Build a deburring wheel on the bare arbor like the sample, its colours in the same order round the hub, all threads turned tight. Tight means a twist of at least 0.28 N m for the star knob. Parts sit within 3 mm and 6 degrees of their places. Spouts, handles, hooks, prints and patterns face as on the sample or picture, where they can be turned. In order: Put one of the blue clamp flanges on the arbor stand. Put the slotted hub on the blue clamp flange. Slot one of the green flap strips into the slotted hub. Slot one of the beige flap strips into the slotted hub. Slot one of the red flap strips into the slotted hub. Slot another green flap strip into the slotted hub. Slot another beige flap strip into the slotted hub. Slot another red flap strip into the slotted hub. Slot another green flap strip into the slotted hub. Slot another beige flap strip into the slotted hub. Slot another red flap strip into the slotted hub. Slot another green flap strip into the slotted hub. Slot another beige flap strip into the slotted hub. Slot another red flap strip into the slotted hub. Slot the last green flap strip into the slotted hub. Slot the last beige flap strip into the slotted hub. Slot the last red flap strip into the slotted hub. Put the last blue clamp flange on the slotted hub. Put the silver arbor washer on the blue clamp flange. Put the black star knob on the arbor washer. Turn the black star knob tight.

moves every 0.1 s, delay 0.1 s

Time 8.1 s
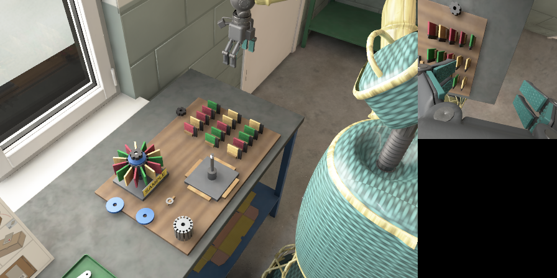C547 R527700543500600501558499582112e646623541

hold
R498499496
R495499492
R488500479
R480500464500500500462e478487492
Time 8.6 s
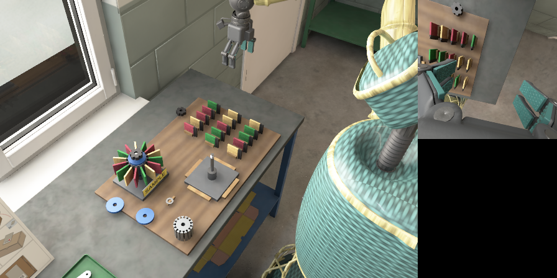C547 R526700541500600501558499582112e645623540

R474499453e470483489
R471499448e465481487
R469499446e462480484
R469499446e461482483
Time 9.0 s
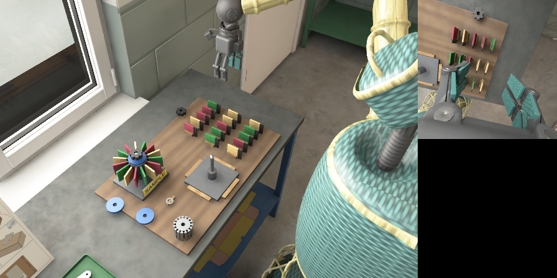C547 R515700521500600501558499582074e633615536

R469499446500500501500e460483481
R469499445e460484479
R469499445e459485478
R469499446e458487476
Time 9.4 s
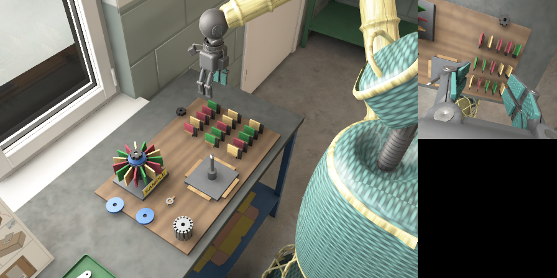C547 R502700497500600502558499582074e615607527

R469500446e458488475
R469500446e458490473
R469499446e459491472
R469499446e459493470
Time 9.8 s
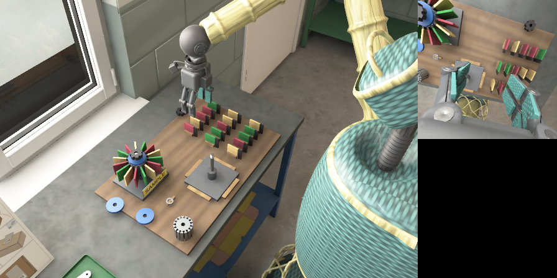C547 R489700474500600502558499582074e597602515

R469500446e460495469
R468501446e460497467
R468509446e457501467
R468520445500500501500e454505466
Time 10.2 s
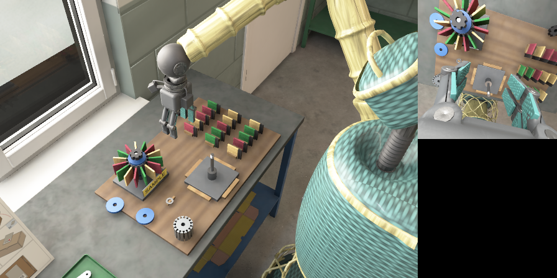C547 R476700451500600502558499582074e579599501

R469532446e451510465
R469541446e449515463
R469545446e449520461
R469546447e451523460
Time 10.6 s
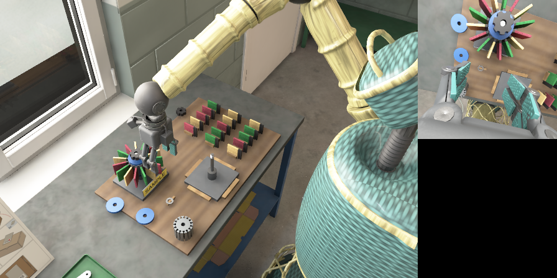C547 R463715428500600502558499582074e558603485

R473546453e456524463
R478546462e462524469
R486545476e471523479
R493543490e479520489
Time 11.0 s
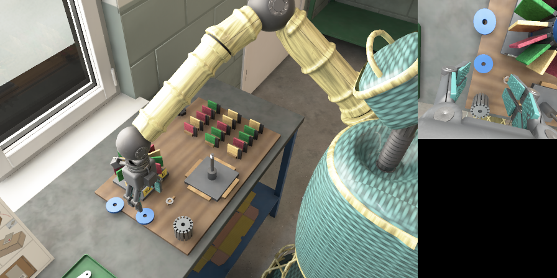C547 R452735409500600502558499582074e539614469

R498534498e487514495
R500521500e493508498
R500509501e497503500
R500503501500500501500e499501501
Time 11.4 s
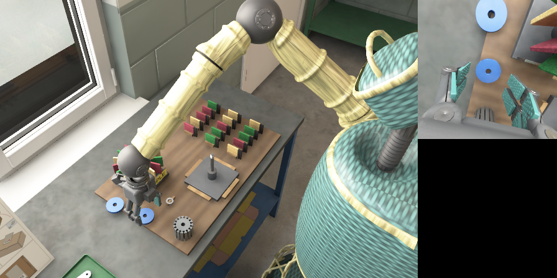C547 R451747408499600501558499582074e532620466

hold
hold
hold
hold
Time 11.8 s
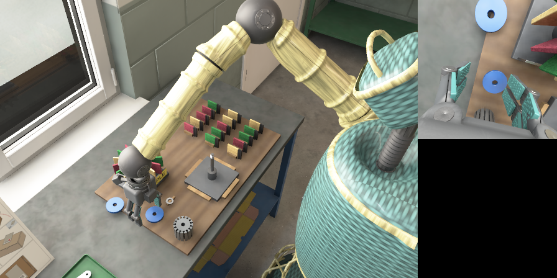C547 R451748408498600502558500582074e532621466

R502501501500495500500
R506502502500487500500
R511505504500474500500
R514507506501465500500e501511526
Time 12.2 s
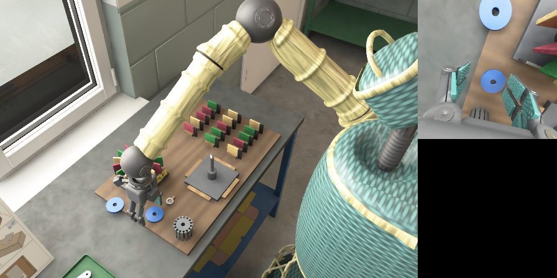C547 R453748408498600501546500589074e532621468

R513507505501470499500
R508505503500481499500
R504502501500492500500
R501501500500498500500
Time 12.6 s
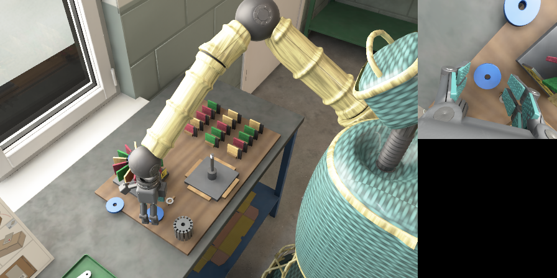C547 R458751410498600501510499600074e532625476

R500500500
hold
hold
R500501500
R500504500
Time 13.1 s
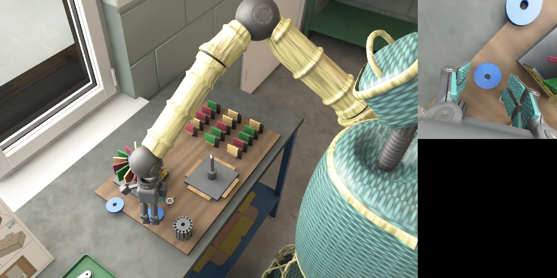C547 R458751410498600501509499600074e532625477

R500508500
R500511500
R500510500
R499506500
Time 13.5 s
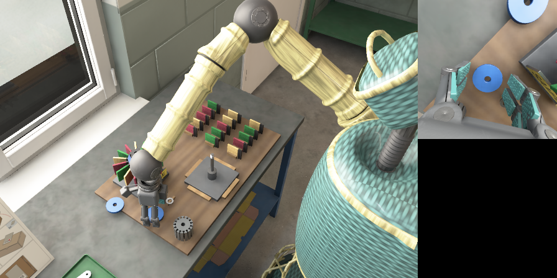C547 R458755410499600501510499600074e531626476

hold
R500500500
R500500500500500500477
hold
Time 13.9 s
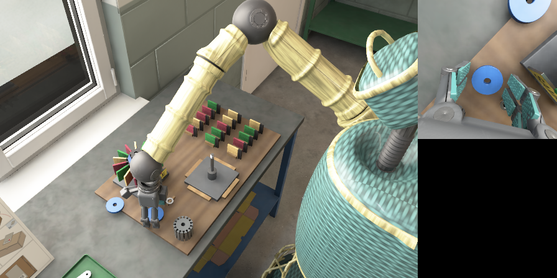C547 R457756410498600501510499600074e530627476

hold
hold
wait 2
R500493500e503498503
R501484501e507493505
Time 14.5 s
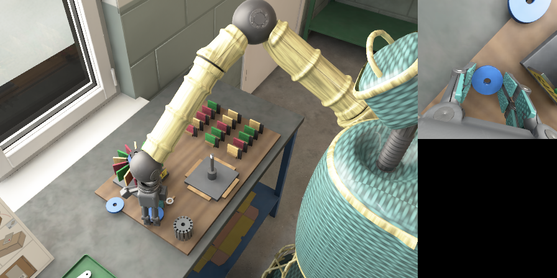C547 R457756410499600501510499600055e530627476

R505468504e515485509
R511456510e524477514
R522450520e536471524
R533449531e546469532
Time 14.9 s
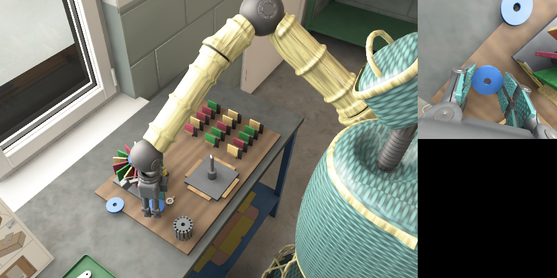C547 R459744412498600502510499600055e536621479

R541449538e555470538
R544453541e558474538
R544465542e556480537
R544479541e551487535
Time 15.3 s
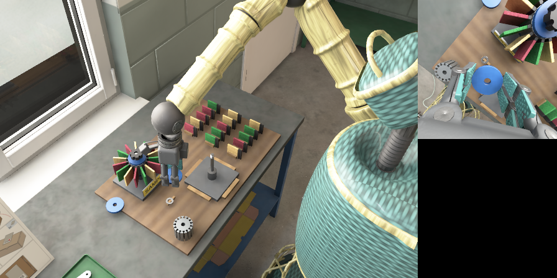C547 R475723427497600501510499600055e559608495

R542492539e545494532
R537499535e540498528
R526501525e528499519
R515501514e515500510
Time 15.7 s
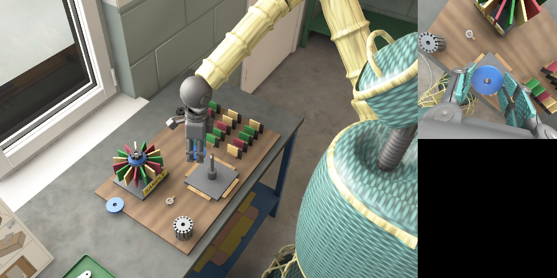C547 R493717444498600501510499600055e579604509

R505502505
R501504501
hold
hold
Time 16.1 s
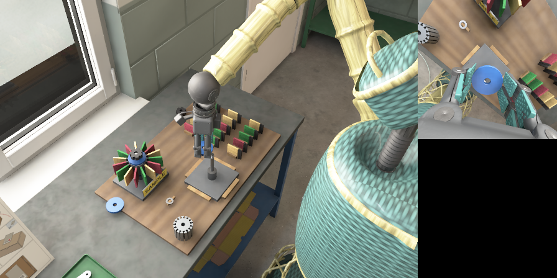C547 R496718448499600502510499600055e583604511

hold
R503501499
R507502499
R512503498
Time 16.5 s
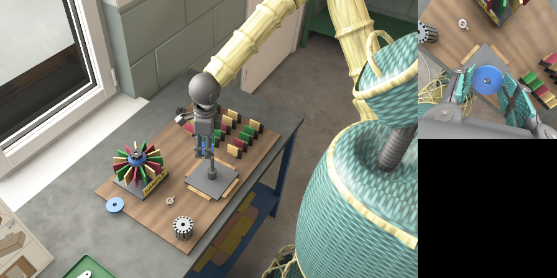C547 R497718448499600502510499600055e583604511

R515504498
R512505498499500500500
R508506499
R504505500
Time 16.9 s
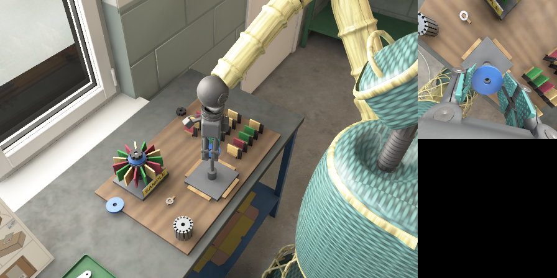C547 R502720447498600501510499600055e586603511

R501504499
R500504499
R499504500e496503502
R500504500e497503503
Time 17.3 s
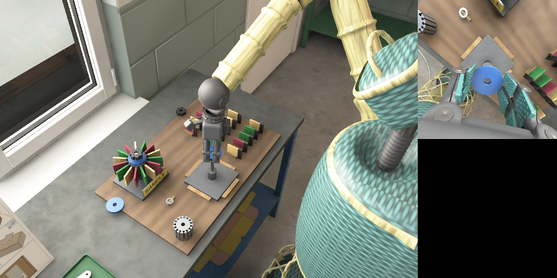C547 R503723447499600501510499600055e585604512

R500504500
hold
hold
hold
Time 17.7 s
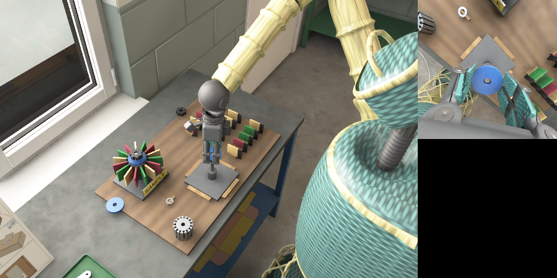C547 R503724447499600501510499600055e584605512

R500502500
R500506499
R500514499
R500521500
R500526500e485508500
